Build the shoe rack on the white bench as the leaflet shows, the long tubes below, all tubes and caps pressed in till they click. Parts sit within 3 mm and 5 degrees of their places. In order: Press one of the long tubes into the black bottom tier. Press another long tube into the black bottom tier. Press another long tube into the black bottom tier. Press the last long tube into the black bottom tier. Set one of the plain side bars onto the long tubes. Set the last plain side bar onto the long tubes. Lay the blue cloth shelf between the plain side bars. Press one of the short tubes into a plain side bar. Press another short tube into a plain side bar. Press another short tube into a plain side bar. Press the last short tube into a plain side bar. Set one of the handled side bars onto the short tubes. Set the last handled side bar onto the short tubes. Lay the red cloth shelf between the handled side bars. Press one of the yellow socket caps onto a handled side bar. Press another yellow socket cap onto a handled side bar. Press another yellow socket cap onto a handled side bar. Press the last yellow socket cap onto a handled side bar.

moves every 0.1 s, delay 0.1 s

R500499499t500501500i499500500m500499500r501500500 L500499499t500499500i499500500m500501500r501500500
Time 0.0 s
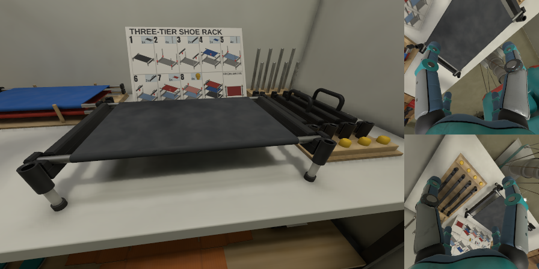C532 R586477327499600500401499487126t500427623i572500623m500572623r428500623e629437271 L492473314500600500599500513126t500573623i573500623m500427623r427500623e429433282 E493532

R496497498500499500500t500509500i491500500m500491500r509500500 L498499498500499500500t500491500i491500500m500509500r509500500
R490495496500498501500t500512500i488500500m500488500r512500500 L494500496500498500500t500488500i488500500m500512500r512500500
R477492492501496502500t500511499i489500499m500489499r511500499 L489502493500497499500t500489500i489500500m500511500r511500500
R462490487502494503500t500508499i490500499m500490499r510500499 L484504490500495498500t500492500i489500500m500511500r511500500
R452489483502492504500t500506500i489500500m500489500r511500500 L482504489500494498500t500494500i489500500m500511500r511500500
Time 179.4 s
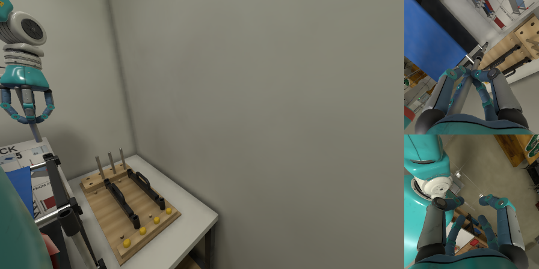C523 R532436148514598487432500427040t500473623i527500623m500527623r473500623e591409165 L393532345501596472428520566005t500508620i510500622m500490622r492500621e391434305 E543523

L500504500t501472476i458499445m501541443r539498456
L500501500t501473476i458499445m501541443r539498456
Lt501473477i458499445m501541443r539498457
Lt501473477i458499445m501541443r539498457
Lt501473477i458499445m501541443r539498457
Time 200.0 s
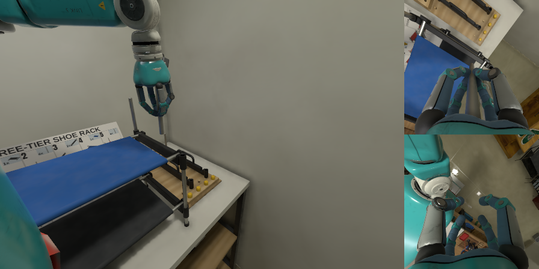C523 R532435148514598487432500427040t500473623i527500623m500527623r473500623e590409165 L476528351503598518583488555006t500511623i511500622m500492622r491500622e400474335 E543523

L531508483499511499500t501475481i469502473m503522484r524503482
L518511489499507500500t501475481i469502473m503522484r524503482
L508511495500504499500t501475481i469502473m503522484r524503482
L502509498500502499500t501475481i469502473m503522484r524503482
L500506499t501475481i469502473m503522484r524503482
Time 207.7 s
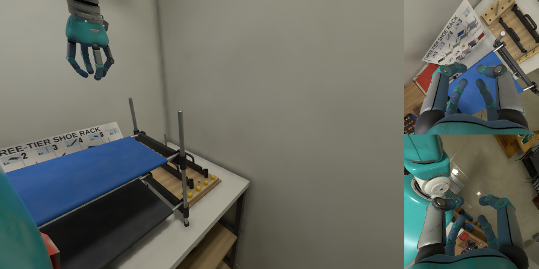C523 R532435148514598487432500427040t500473623i527500623m500527623r473500623e590409165 L426504366472593524563498578027t500520623i521500623m500480623r480500623e391434306 E543523

hold
L501500500
hold
hold
hold
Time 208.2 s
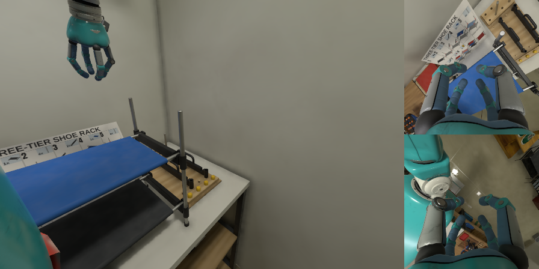C523 R532435148514598487432500427040t500473623i527500623m500527623r473500623e590409165 L427504366472593524563498578027t500520623i521500623m500480623r480500623e391435306 E543523

hold
B504500500
B513500500
B523500500
B532500500
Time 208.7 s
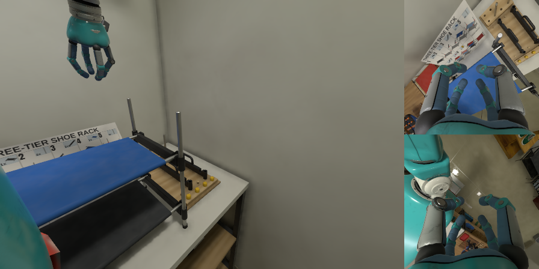C523 R532436148515598487432500427040t500473623i527500623m500527623r473500623e591409166 L427504367472593525563498578027t500520623i521500623m500480623r480500623e392435307 E543523

L503500503 B541500500
B549500501
B556500501
B561500501
B565500501
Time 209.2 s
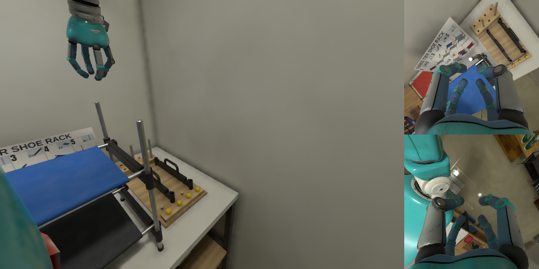C523 R532435148514598487432500427040t500473623i527500623m500527623r473500623e588409163 L427504366472593525563498578027t500520623i521500623m500480623r480500623e389435304 E543523

B566500501
B567500502
B565500502
B561500502
B555501501
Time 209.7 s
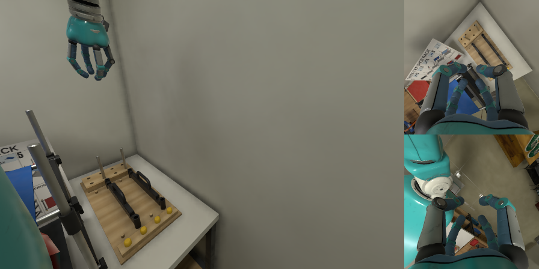C523 R532435148514598487432500427040t500473623i527500623m500527623r473500623e588409162 L427504366472593524563499578027t500520623i521500623m500480623r480500623e388435304 E543523

B548501501
B540501499
B531501497
B521501497
B511501497
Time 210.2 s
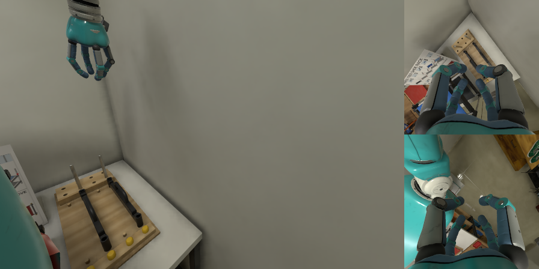C523 R532435148514598486432500427040t500473623i527500623m500527623r473500623e589409164 L427504366472593524563499578027t500520623i521500623m500480623r480500623e389434305 E543523

hold
hold
hold
hold
hold
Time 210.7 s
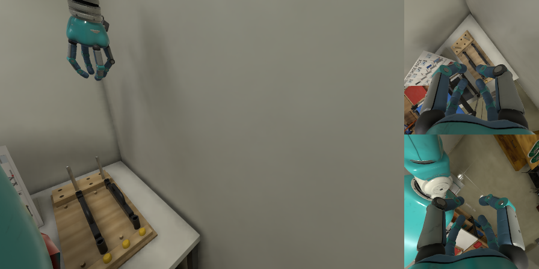C523 R532435148514598487432500427040t500473623i527500623m500527623r473500623e591409166 L427504366472593524563498578027t500520623i521500623m500480623r480500623e391435307 E543523

hold
hold
hold
L491504505500498499500
L484510513500496498500
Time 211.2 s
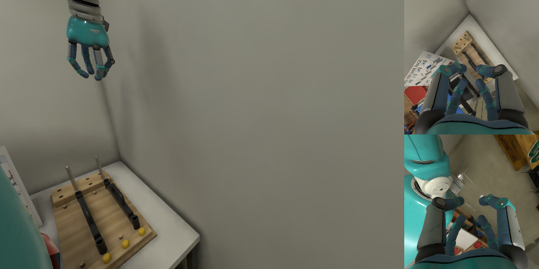C523 R532435148514598487432500427040t500473623i527500623m500527623r473500623e591409165 L426504367472593524562498578027t500520623i521500623m500480623r480500623e391435306 E543523

L474516519499493498500
L466521522499491497500
L461524520500490496500
L459525515500490496500
L459526508500491496500
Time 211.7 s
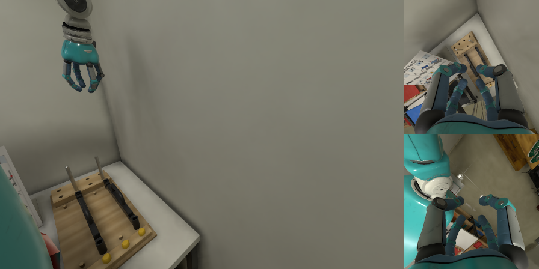C523 R532435148514598487432500427040t500473623i527500623m500527623r473500623e590409165 L410516377474595519549496587027t500520623i521500623m500480623r480500623e390437308 E543523

L459527503500491496500
L459529500500490497500
L461532499500490497500
L465534498501491496500
L467536497501491496500
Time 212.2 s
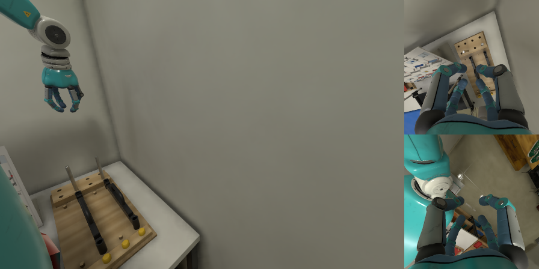C523 R532435148514598487432500427040t500473623i527500623m500527623r473500623e590409165 L386535378479597514531493595027t500520623i521500623m500480623r480500623e389442311 E543523

L470539497500490496500
L474542497500490496500
L478544497501490497500
L481545497502490497500
L485547497501490496500
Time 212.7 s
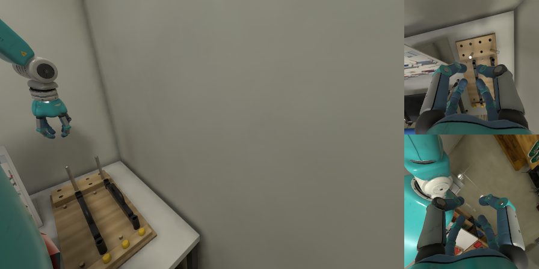C523 R532435148514598487432500427040t500473623i527500623m500527623r473500623e590409165 L374556377483598512513490599027t500520623i521500623m500480623r480500623e388452318 E543523

L489547498501491496500
L493543499502492497500
L496535499502493498500
L499525499501495499500
L500516500500498499500
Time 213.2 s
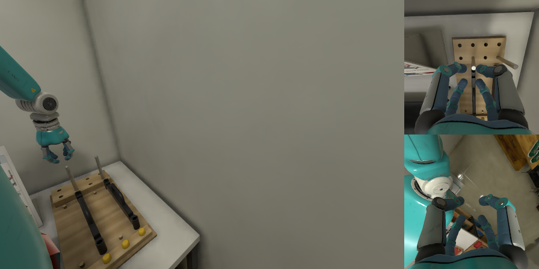C523 R532435148514598487432500427040t500473623i527500623m500527623r473500623e590409165 L369579376487598512498488599027t500520623i521500623m500480623r480500623e388470324 E543523

L500508500
hold
L500499500
hold
L500499500
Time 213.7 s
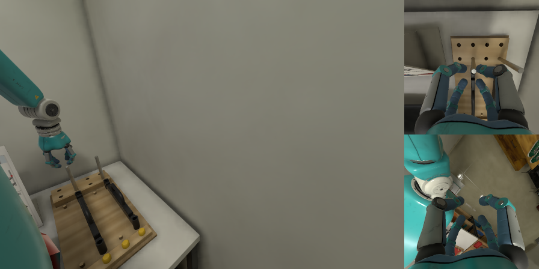C523 R532435148514598487432500427040t500473623i527500623m500527623r473500623e590409165 L369583376488599512497488599027t500520623i521500623m500480623r480500623e388474325 E543523

hold
L500500500
L501504501500499500500
L502511502
L502522502
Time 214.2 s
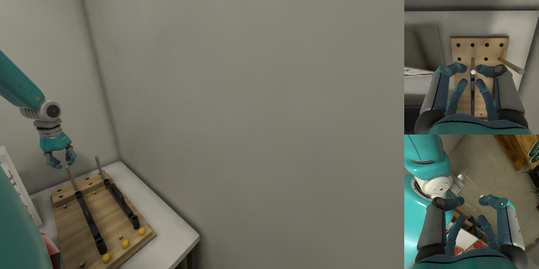C523 R532435148514598487432500427040t500473623i527500623m500527623r473500623e590409165 L370585377487599511496488599027t500520623i521500623m500480623r480500623e389477326 E543523

L500531501
L500537500
L499536499
L499531499
L500524499
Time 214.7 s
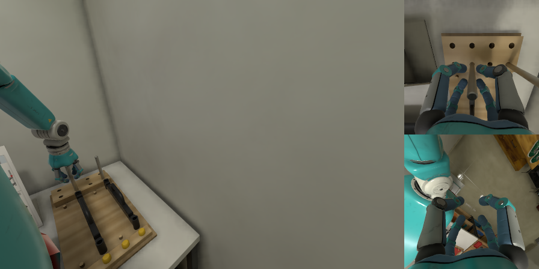C523 R532435148514598487432500427040t500473623i527500623m500527623r473500623e590409165 L370602377488599511496488599027t500520623i521500623m500480623r480500623e391492327 E543523

L500516499
L500508500
L500503501
hold
hold
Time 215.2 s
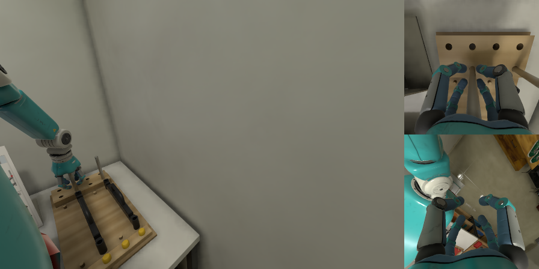C523 R532435148514598487432500427040t500473623i527500623m500527623r473500623e590409165 L370608377487598512496488599027t500520623i521500623m500480623r480500623e393501327 E543523

L500501499
hold
Lt500496500i495500500m500504500r503500501
Lt500495500m500505500r504500501
Lt500495500i494500500m500505500r504500500
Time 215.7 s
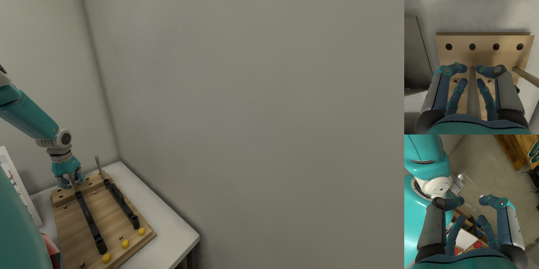C523 R532435148514598487432500427040t500473623i527500623m500527623r473500623e590409165 L370608377487598512496488599024t500518623i519500623m500481623r481500623e393501326 E543523

Lt500495500i494500500m500505500r506500500
Lt500495500i494500500m500505500r506500500
Lt500495500i494500500m500505500r505500500
Lt500499499i497500499r504500499
Lt500486492i480500487m500519488r520500487
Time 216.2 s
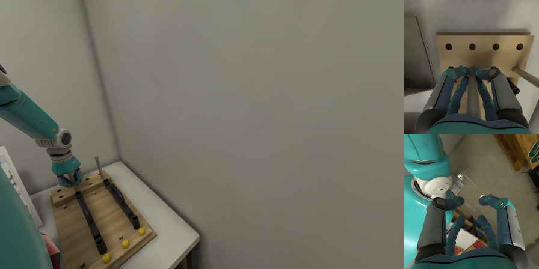C523 R532435148514598487432500427040t500473623i527500623m500527623r473500623e590409165 L370608377487598512496487599011t500512624i511500624m500488623r487500624e393501326 E543523

Lt500475481i467500470m500533471r535500470
Lt500471476i463500463m500536464r538500462
Li465500465m500534467r537500464
Lt500471475i464500462m500535464r539500461
Lt500470473i463500460m500536462r539500459
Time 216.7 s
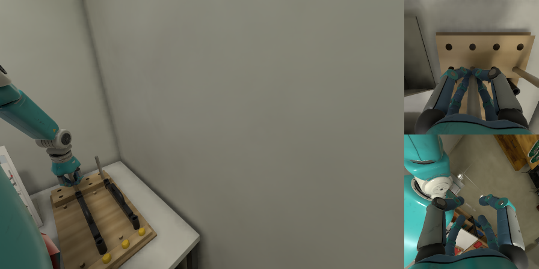C523 R532435148514598487432500427040t500473623i527500623m500527623r473500623e590409165 L370608377487598512496487599005t500511622i508500621m500492621r489500622e393501326 E543523

L501499499500500500500r540500458
L501494500
L501487500t500471475i464500463m500535465r538500461
L500476500500499500500t500475481i469501473m500529474r534501471
L501468500500496500500t500477482i471501475m500528476r532501473
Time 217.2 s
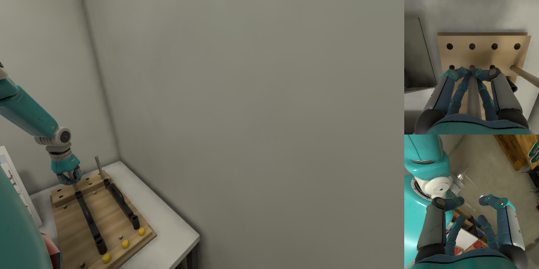C523 R532435148514598487432500427040t500473623i527500623m500527623r473500623e590409165 L370603377487598512495487599005t500511622i508500621m500492621r489500622e392495327 E543523

L505464502499491500500i471501475r532501473
L508463504499486500500i471501475m500528477r532501473
L511463505499483500500
L513463505499483500500t500476482i470501474m500528476r533501472
L514464506499483501500
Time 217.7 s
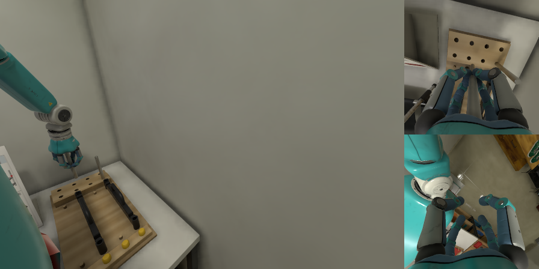C523 R532435148514598487432500427040t500473623i527500623m500527623r473500623e590409165 L374584379484599507471489595005t500511622i508500622m500492621r489500622e391476328 E543523

L514464507499483501500
L515464507499483501500
L516465507498483501500
L516465507498483501500i470501475m499528476r533501472
L516465507499483501500i470501475m499528476r533501472
